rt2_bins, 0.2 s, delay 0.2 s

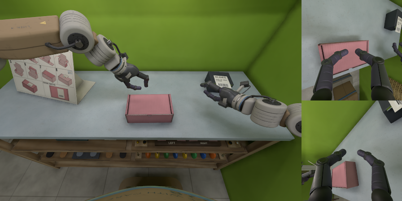R 492 -249 143, 82 39 -41, -13 -57 -81, 28, tips 0 -23 146, 0 22 147. L 498 37 155, 27 -46 -85, -1 -88 47, 17, tips 0 17 146, 0 -17 147. Base. Head 0 50. Camera 99 -2 533, 64 0 -77, 0 -100 0

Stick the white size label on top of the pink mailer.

0 134 93 116 166 127 90 198 128 128 128 128 128 128 128 128 128 128 128 128 221 128 128 128 128 128 128 128 128 128 128 128
